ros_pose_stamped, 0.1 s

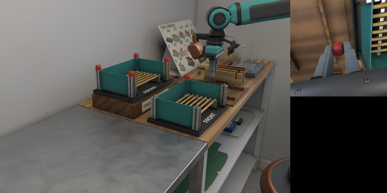R 461 337 118, 1 0 -100, -26 97 -1, 20. Base. Camera -117 1295 439, 67 -65 -36, -70 -71 -1
pose: {position: {x: 0.4615, y: 0.3371, z: 0.1184}, orientation: {x: -0.131, y: 0.991, z: -0.002, w: 0.004}}
gripper: {position: 0.0204}
base: {forward: 0.0000, left: 0.0000, turn_left: 0.000}

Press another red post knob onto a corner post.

pose: {position: {x: 0.4032, y: 0.3697, z: 0.1301}, orientation: {x: -0.105, y: 0.994, z: 0.001, w: -0.001}}
gripper: {position: 0.0000}
